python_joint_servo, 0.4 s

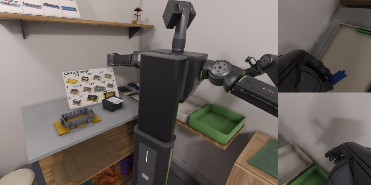R joints -41 67 65 141 105 -72 35, 324 -268 325, -11 51 -85, 98 18 -2, 81, tips 13 -10 103, 18 89 104, 3 90 105, -11 90 102, -24 88 86. L joints -28 82 14 111 76 -56 -10, 407 428 119, -16 21 -96, -86 45 24, 1, tips 12 -32 105, 21 -45 106, 6 -47 105, -8 -34 53, -17 -34 48. Torso joints 757. Base. Camera -659 -298 578, 73 55 -40, 61 -79 4
right.servo_j([-0.709, 1.169, 1.134, 2.456, 1.836, -1.253, 0.606])
right.gripper.move(0.081)
right.move_thumb(0.013, -0.010, 0.103)
right.move_index(0.018, 0.089, 0.104)
right.move_middle(0.003, 0.090, 0.105)
right.move_ring(-0.011, 0.090, 0.102)
right.move_little(-0.024, 0.088, 0.086)
left.servo_j([-0.481, 1.431, 0.244, 1.944, 1.326, -0.984, -0.170])
left.gripper.move(0.001)
left.move_thumb(0.012, -0.032, 0.105)
left.move_index(0.021, -0.045, 0.106)
left.move_middle(0.006, -0.047, 0.105)
left.move_ring(-0.008, -0.034, 0.053)
left.move_little(-0.017, -0.034, 0.048)
torso.move(0.757)
base.move(0.000, 0.000, 0.000)

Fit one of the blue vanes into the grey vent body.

right.servo_j([-0.709, 1.171, 1.135, 2.455, 1.837, -1.253, 0.607])
left.servo_j([-0.661, 1.344, 0.488, 2.180, 1.356, -1.293, -0.283])
left.gripper.move(0.000)
left.move_thumb(0.013, -0.037, 0.103)
left.move_index(0.020, -0.043, 0.105)
left.move_middle(0.005, -0.045, 0.105)
left.move_ring(-0.008, -0.034, 0.052)
left.move_little(-0.018, -0.034, 0.047)
